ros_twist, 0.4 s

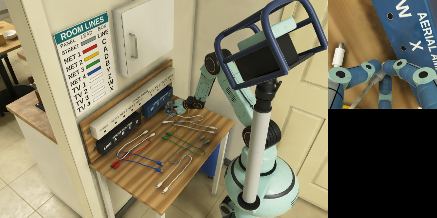R 591 -153 77, 79 12 -60, 42 -81 40, 8, tips 0 -10 148, 8 5 146, -11 11 146. Base. Camera -186 913 1200, 46 -61 -64, -80 -60 -1

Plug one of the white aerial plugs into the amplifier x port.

twist: {linear: {x: 0.034, y: 0.001, z: -0.003}, angular: {x: 0.01, y: 0.01, z: -0.09}}
gripper: {position: 0.000}
thumb: {thumb_x: 0.000, thumb_y: 0.000, thumb_z: 0.000}
index: {index_x: 0.000, index_y: 0.000, index_z: 0.000}
middle: {middle_x: 0.000, middle_y: 0.000, middle_z: 0.000}
cmd_vel: {linear: {x: 0.000, y: 0.000}, angular: {z: 0.000}}
